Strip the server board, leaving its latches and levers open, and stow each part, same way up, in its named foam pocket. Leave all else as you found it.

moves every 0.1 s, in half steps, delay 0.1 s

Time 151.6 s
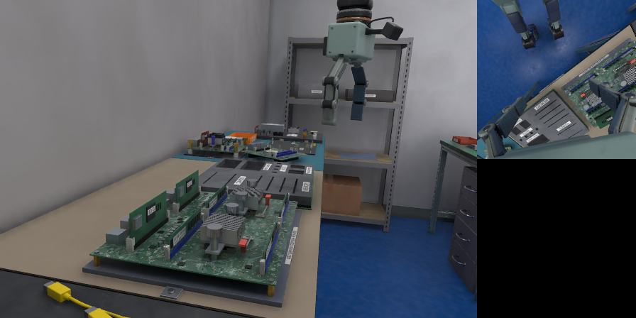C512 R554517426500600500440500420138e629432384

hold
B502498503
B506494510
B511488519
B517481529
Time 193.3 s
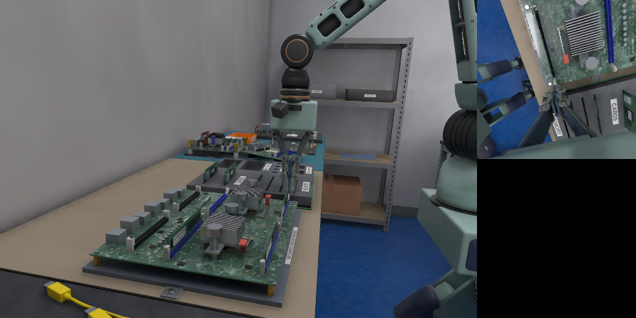C512 R531552439501600500403501523000e602434425

R495452476
R488464455500502500515
R483482431
R478496415
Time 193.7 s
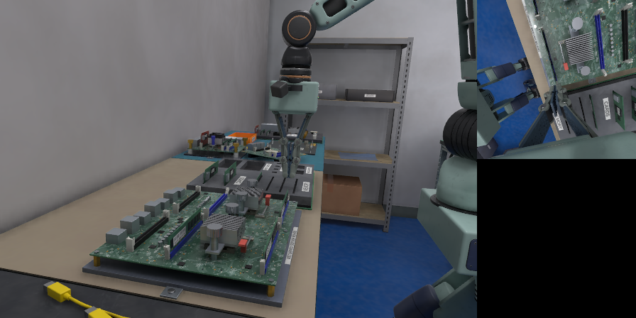C512 R529543430500600500403500524010e606433424

R480514421
R485528443
R493544468
R498552490
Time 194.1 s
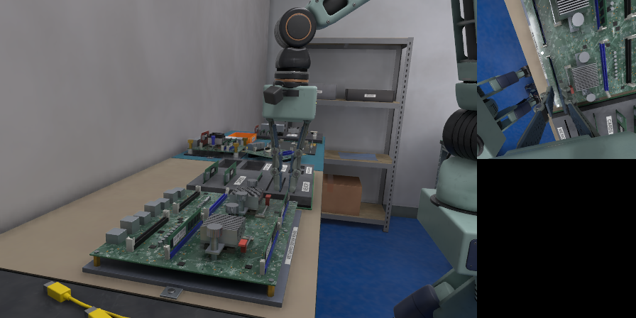C512 R525547417501600501403500524015e602434421

R500542498
R500528500
R500514500
hold
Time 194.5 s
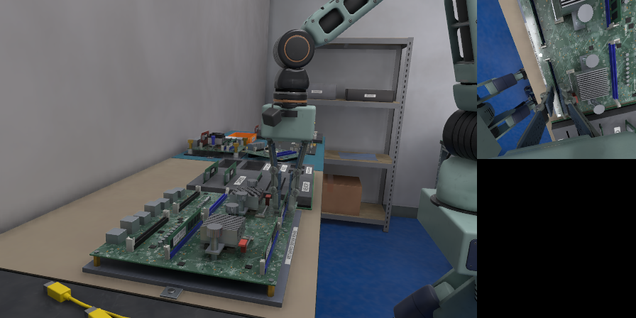C512 R525555416501600500403501524015e597436420

hold
hold
R500500500500500500485
hold
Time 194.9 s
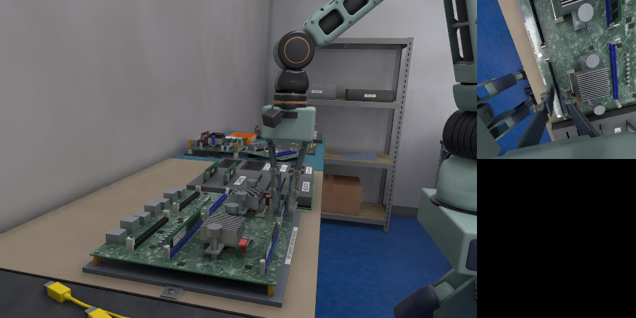C512 R525555416500600500403500524012e597436420

hold
hold
hold
hold
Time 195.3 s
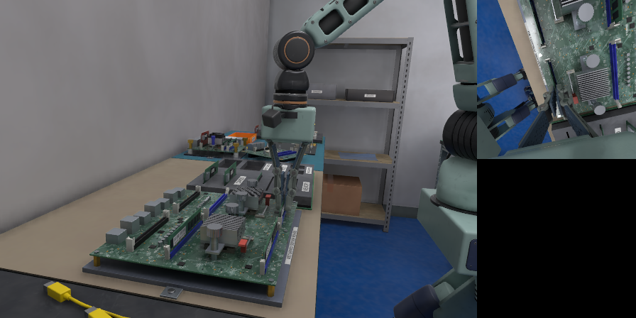C512 R525555416501600500403500524002e597436420

hold
hold
R500492502
R500484500
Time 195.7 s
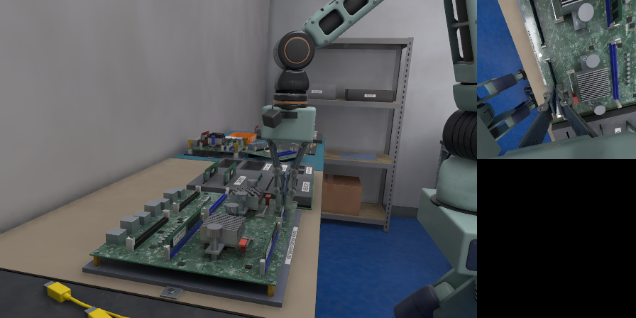C512 R525555416501600500403500524002e597436420

R500474500
R500476500
R500478500
R500478500
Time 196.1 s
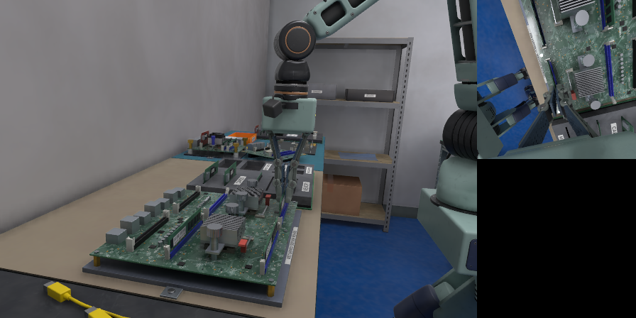C512 R525551417500600500403500524002e599435421

R500480500
R500484500
R500490500
R500496500
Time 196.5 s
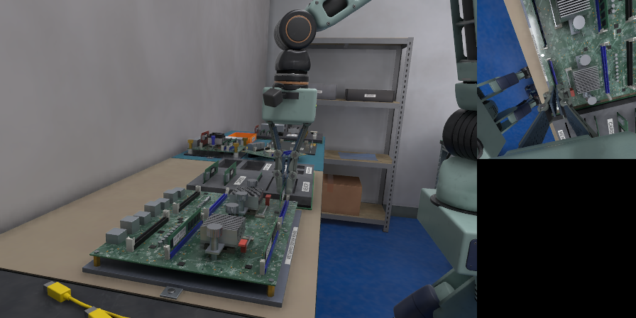C512 R525547417500600500403500524002e601434421

hold
hold
R500490504
R500478510
R500470536
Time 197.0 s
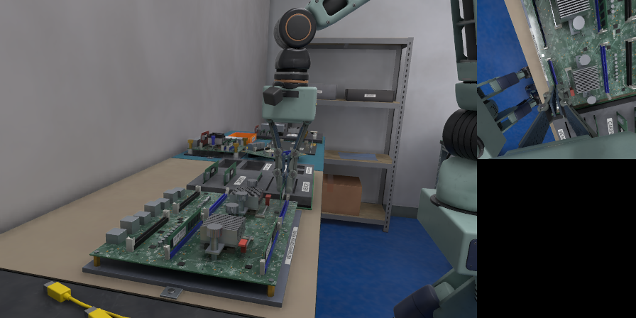C512 R525546417501600500403500524002e602434421

R497468564500498500500
R496476586
R497488598
R497496606
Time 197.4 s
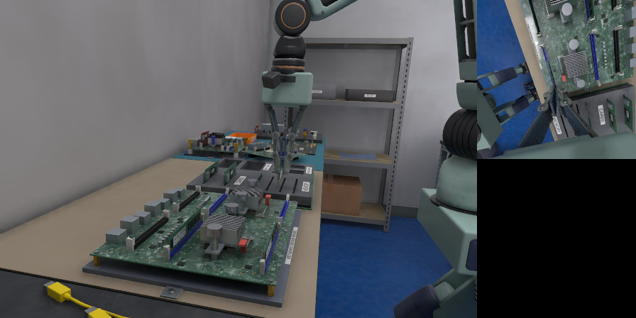C512 R525539429500600500403500523002e604434424

R497500606
R497504606502498500500
R497508604
R497518596
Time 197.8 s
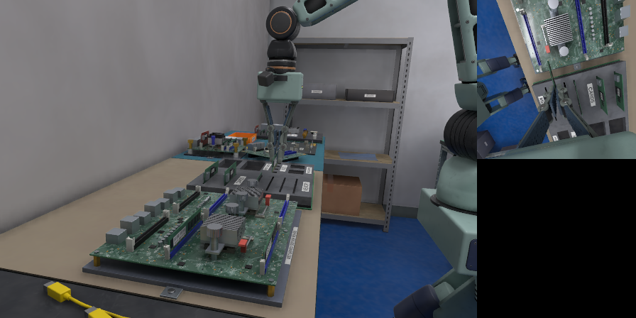C512 R524539455501600499402501522002e598435429

R496530584
R499546556
R499556526502498502500
R500548508
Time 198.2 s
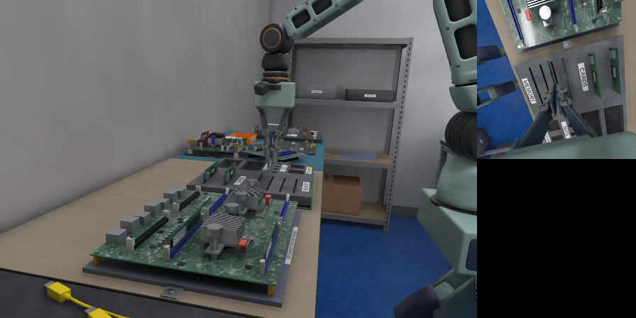C512 R523545470500600499402501522002e592438432

R500532500
R502516498
hold
hold
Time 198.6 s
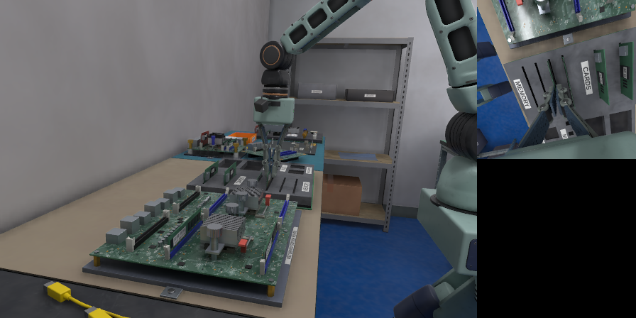C512 R524553471500600500402500521002e589439433

hold
R500508500
R500516500
R500520500
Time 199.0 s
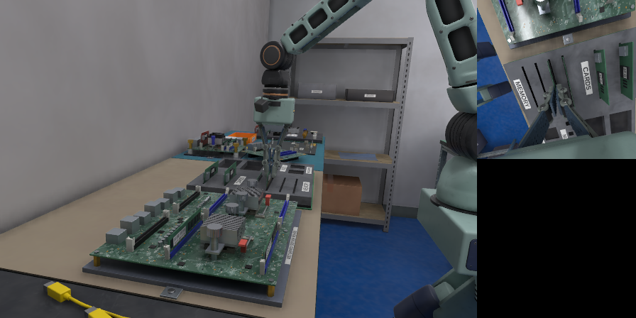C512 R524554471500600500402500521002e588439433

R500520500
hold
hold
hold
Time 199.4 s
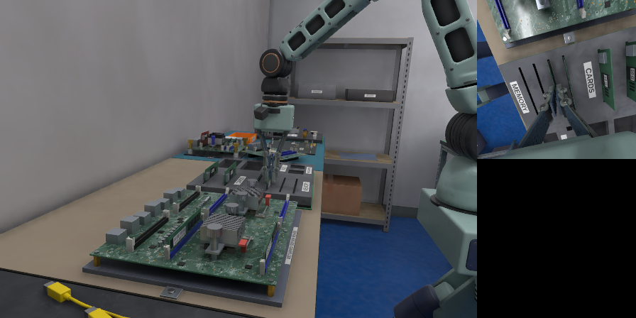C512 R524558471500600500402500521002e587440433

R500500500
R500500500500500500510
R500500500500500500508
hold
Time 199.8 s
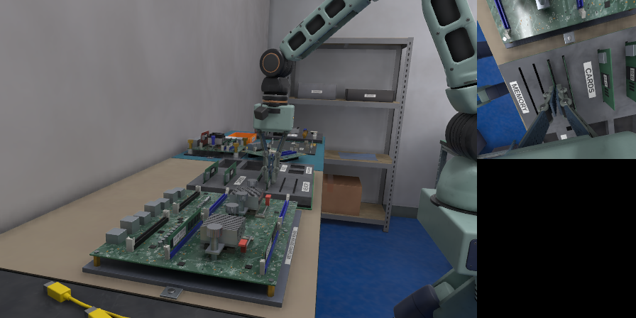C512 R524558471500600500402500521003e587440433

hold
hold
hold
R500488500
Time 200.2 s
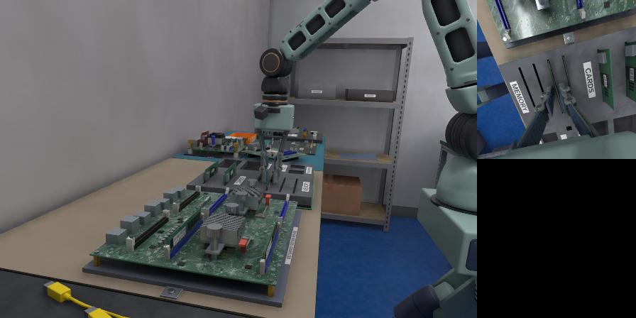C512 R523557471500600500402500521014e587440433

R500472500
R500448500
R498430496
R489430476
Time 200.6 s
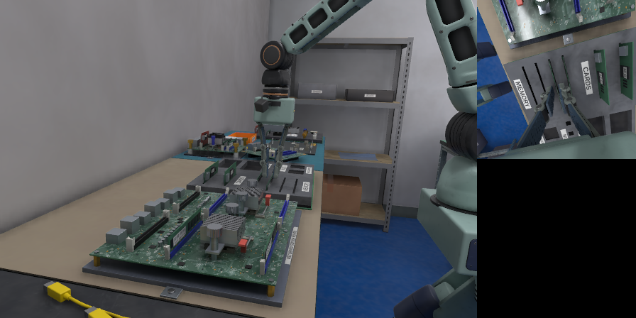C512 R524551471500600500402500521014e590438433

R480444455500500498486
R469464427
R458480408
R455492400500502500500
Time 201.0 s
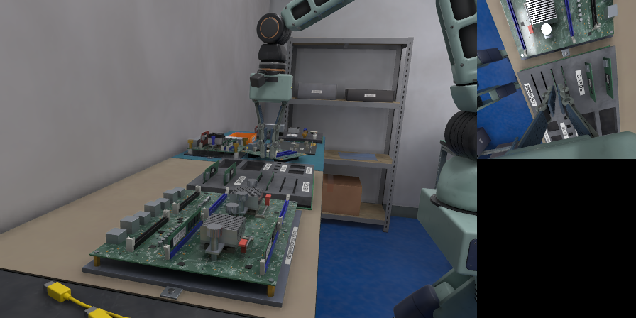C512 R518538459500600500402500521000e594437428

R455498398
R457502400
R455502396
R455500398
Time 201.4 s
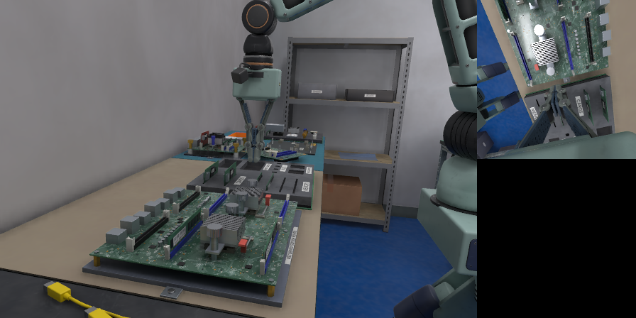C512 R510538440500600501403500522000e590438424

R455500400
R453500398
R455502396
R457500400498502502500
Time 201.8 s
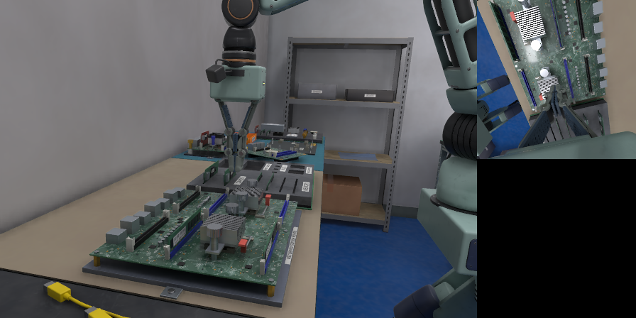C512 R499538414501600501403500522000e581443416

R457500400
R455500400
R455502400
R455502400
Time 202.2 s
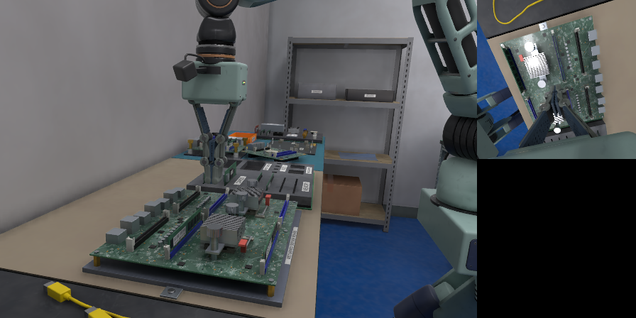C512 R489538392500600501403500523000e571450407

R455506400
R457516402
R462528412
R473546441
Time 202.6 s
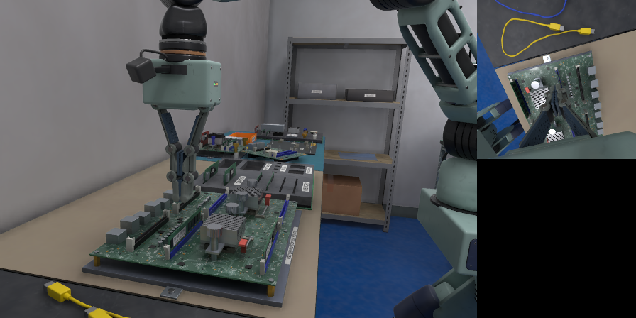C512 R480540371500600501403500523000e561463397

R485556469
R494548490
R498534498
R500516500
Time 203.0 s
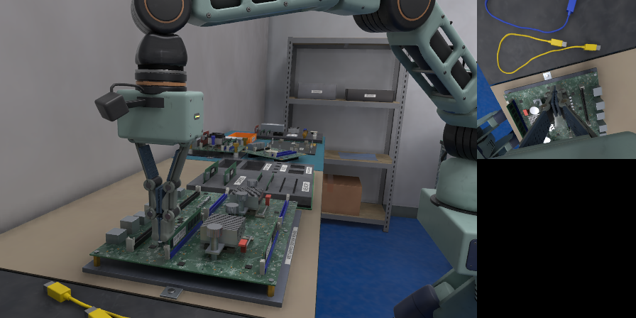C512 R477550364500600501403500523000e558468394

hold
R500500500
hold
hold
R500504500
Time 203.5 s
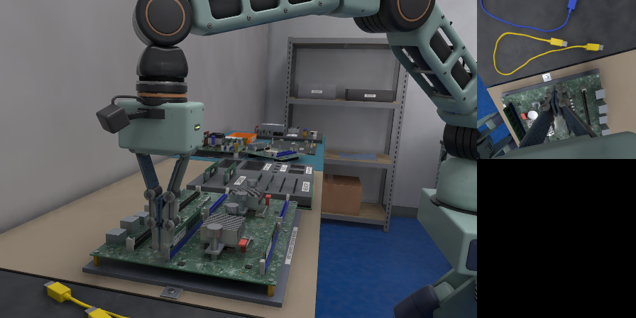C512 R477552364500600500403500523000e558468394

R500510500
R500514496
R498514492
R497518488
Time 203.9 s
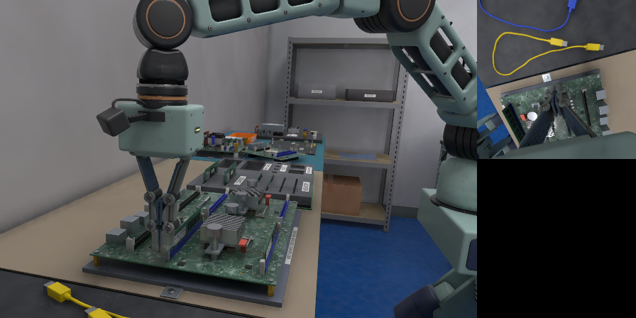C512 R476553364499600500403499523000e557469394

R497520488
hold
R500514502
hold
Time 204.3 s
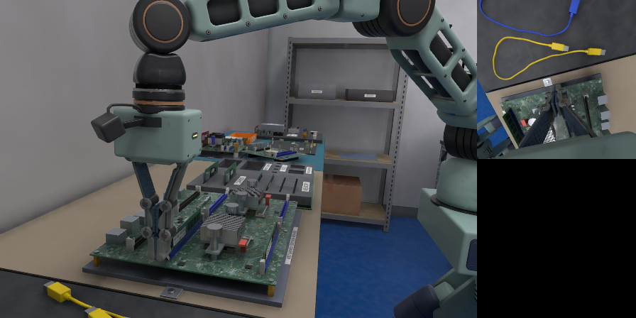C512 R476554361499600500403499523000e557470393

hold
R502502504
R502488504
R502464506
R500448506
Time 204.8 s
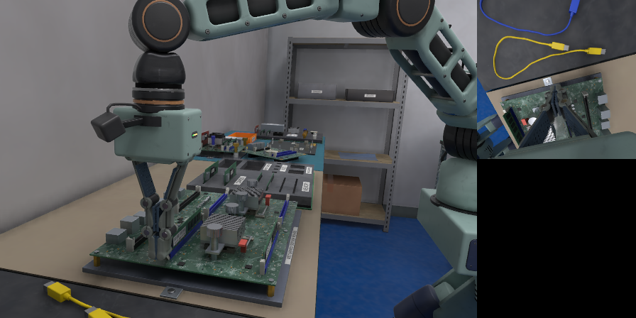C512 R476552362500600500403500523000e557469393

R505452524
R512464545500500498515
R517480571
R520496585500502500500
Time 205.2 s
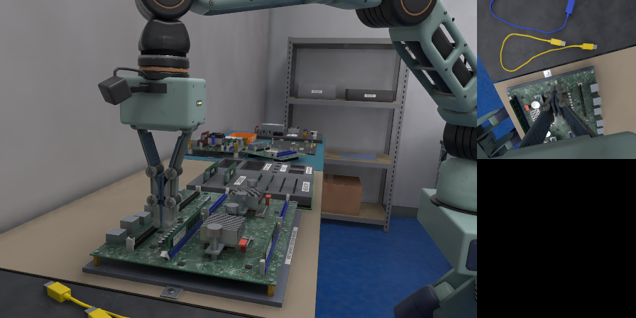C512 R477543367500600500403500523000e560465396

R520512577
R515526559
R507544532
R503552512
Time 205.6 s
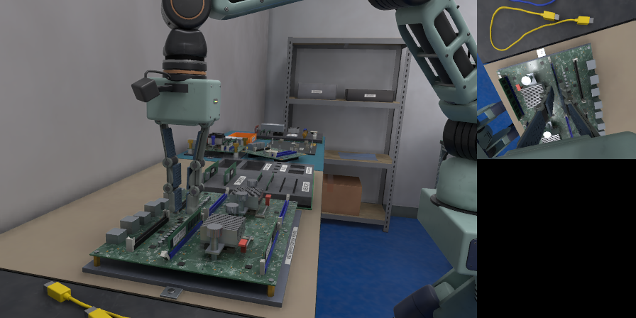C512 R481545383500600500403500524015e565457403

R502546500
R502530500
R500512500
R500504500
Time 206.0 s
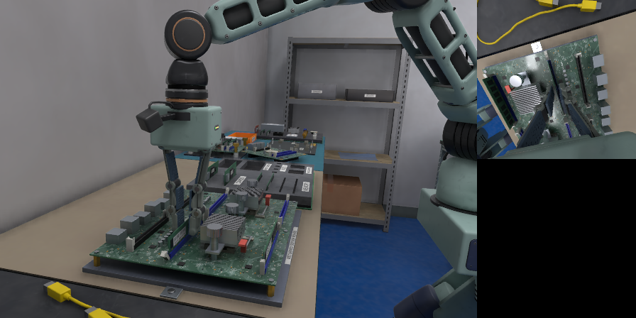C512 R482555385500600500403500524015e563459403

hold
hold
R500500500500500500485
hold
hold
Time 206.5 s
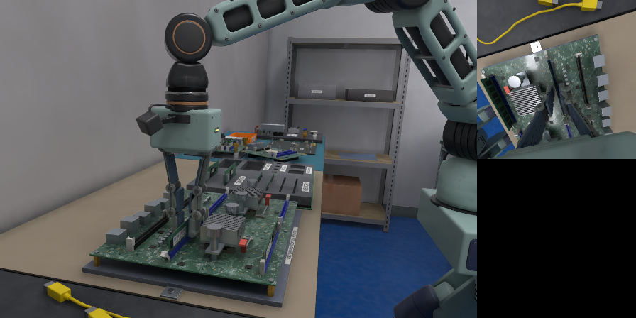C512 R482555385500600500403500524006e563459403

hold
hold
hold
hold
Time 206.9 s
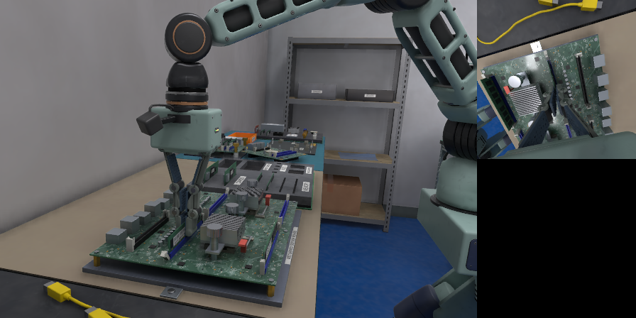C512 R482555385500600500403500524002e563459403

hold
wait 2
R500492500
R500484500
R500474500
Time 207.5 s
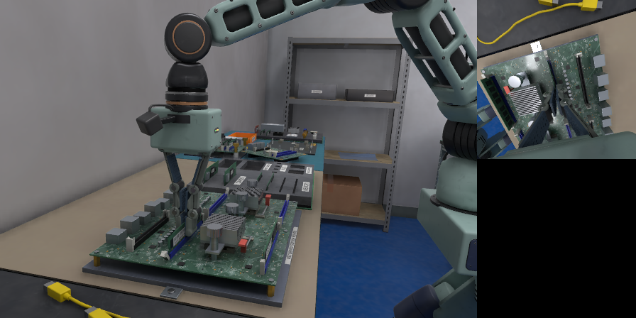C512 R482555385500600500403500524002e563459403

R500468500
R500478498
R500480500
R500480500
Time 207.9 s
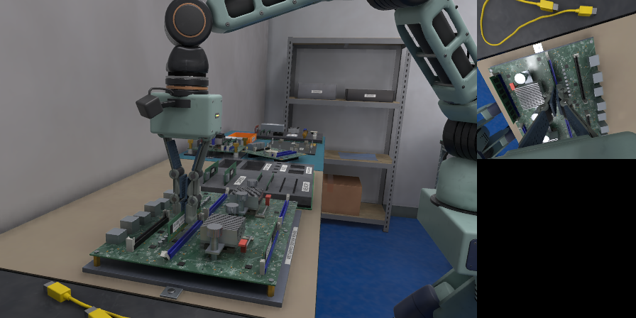C512 R482549384500600500403500524002e564457403

R500484500
R500490500
hold
hold
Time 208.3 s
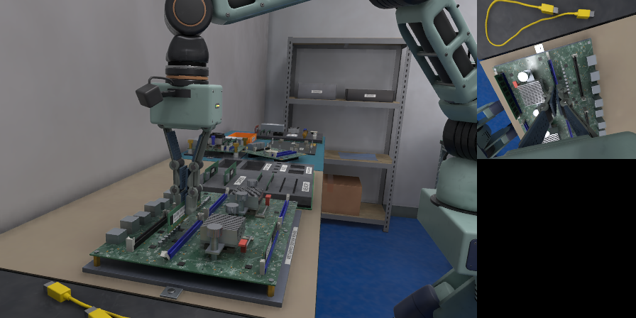C512 R482546385500600500403500524002e565457404

hold
R500488500
R502474504
R515460523
R528456545
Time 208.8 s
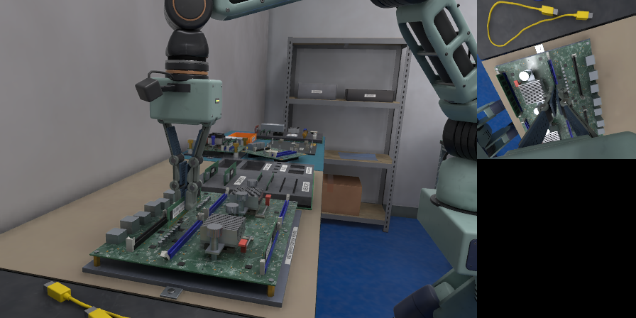C512 R482543385500600500403500524002e565456404

R541464570
R548480586500498498500
R552492594
R554498594
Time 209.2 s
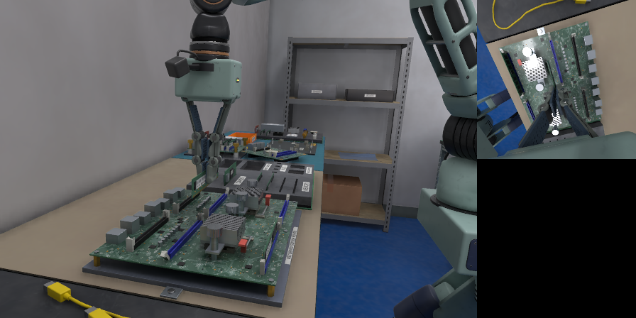C512 R491536401500600499403500523002e578445413

R556500593
R554500594
R554500594
R554500592
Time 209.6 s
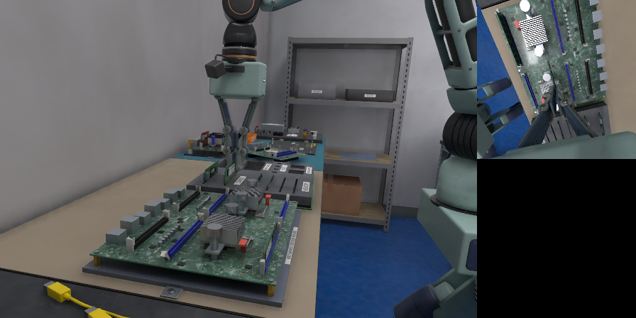C512 R502536420500600499403500523002e586440419

R554500594502498498500
R554498594
R554500594
R554500594
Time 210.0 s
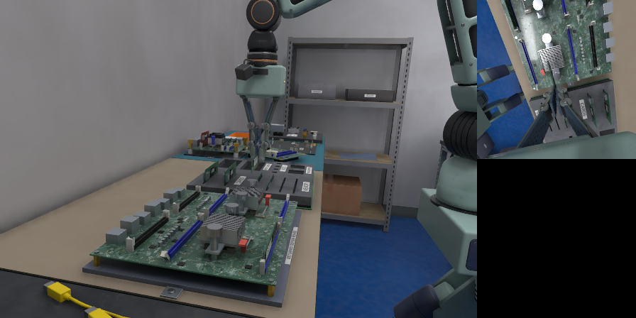C512 R516536442500600500402500522002e597436426

R554504594
R552510590
R548524580
R537540562
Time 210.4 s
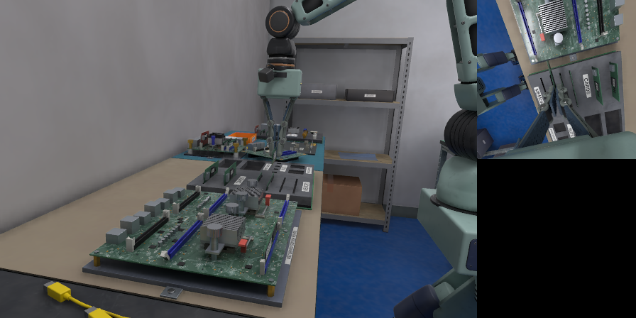C512 R526537460500600499402500522002e601435429

R522556537
R509564516
R502554502
R500536500500498502500
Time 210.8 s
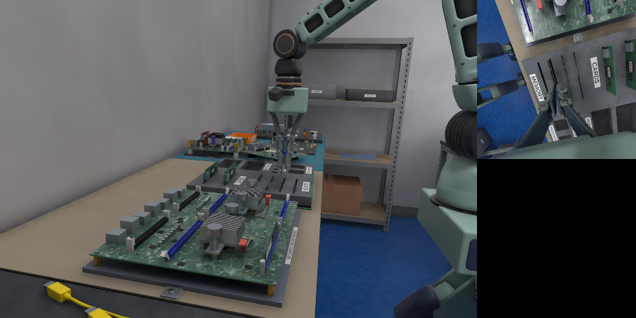C512 R532550469501600500403501522002e596436432

R500516500
hold
hold
hold
